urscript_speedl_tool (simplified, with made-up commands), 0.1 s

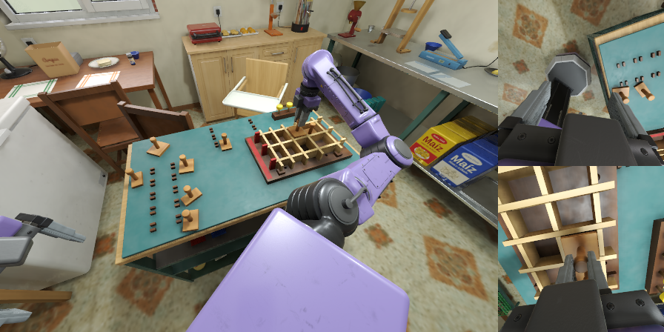R 210 424 573, -2 100 0, -35 -1 94, 22. L -321 310 32, 0 100 0, 16 0 99, 94. Base. Head -52 52. Camera 560, 0 78 62, 100 0 0

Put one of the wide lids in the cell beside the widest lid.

right: speedl(in_tool([0.000, 0.000, 0.000, 0.00, 0.00, 0.00]), a=5)
right: rq_move(255)
left: speedl(in_tool([0.000, 0.000, 0.000, 0.00, 0.00, 0.00]), a=5)
left: rq_move(0)
set_base([0.000, 0.000, 0.00])
set_head([0.00, 0.00])
